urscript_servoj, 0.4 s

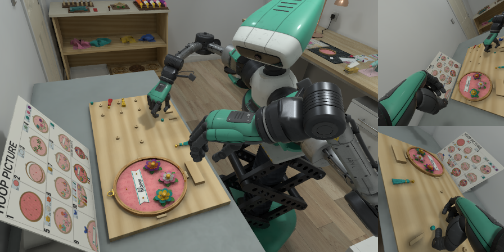R joints 97 72 -80 129 81 -58 16, 467 -145 878, 1 1 -100, 72 70 1, 22, tips 17 21 107, 16 73 108, 7 43 74, -10 40 66, -21 39 60. L joints 87 89 -25 99 118 -87 -16, 440 382 1157, 20 -16 -97, -77 59 -26, 12, tips 15 -33 125, 21 -60 125, 4 -60 126, -12 -61 122, -28 -63 109. Torso joints 150. Base. Camera 583 724 1504, -21 -76 -61, -97 22 6
servoj([1.7003, 1.2529, -1.3885, 2.2582, 1.4146, -1.0080, 0.2708]) # right
rq_move(196) # right
set_thumb([0.017, 0.021, 0.107]) # right
set_index([0.016, 0.073, 0.108]) # right
set_middle([0.007, 0.043, 0.074]) # right
set_ring([-0.010, 0.040, 0.066]) # right
set_little([-0.021, 0.039, 0.060]) # right
servoj([1.5216, 1.5471, -0.4412, 1.7271, 2.0548, -1.5263, -0.2711]) # left
rq_move(223) # left
set_thumb([0.015, -0.033, 0.125]) # left
set_index([0.021, -0.060, 0.125]) # left
set_middle([0.004, -0.060, 0.126]) # left
set_ring([-0.012, -0.061, 0.122]) # left
set_little([-0.028, -0.063, 0.109]) # left
set_torso([0.150])
set_base([0.000, 0.000, 0.0000])

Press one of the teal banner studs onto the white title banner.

servoj([1.6796, 1.2802, -1.3954, 2.2621, 1.4218, -0.9863, 0.2350]) # right
set_little([-0.022, 0.039, 0.059]) # right
servoj([1.5222, 1.5461, -0.4409, 1.7273, 2.0533, -1.5273, -0.2706]) # left
set_index([0.021, -0.060, 0.126]) # left
set_little([-0.027, -0.063, 0.109]) # left
set_base([0.000, 0.000, -0.0005])
